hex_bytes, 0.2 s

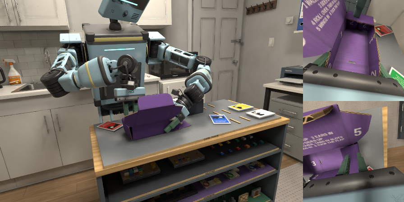R -94 254 645, -1 99 -16, -91 -8 -41, 22. L 24 317 713, -76 55 -34, -41 1 91, 106. Base. Camera 343, -2 28 96, 100 5 0

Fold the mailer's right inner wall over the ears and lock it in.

7F979C8307587FD803CCF80080080080080080010D800800800
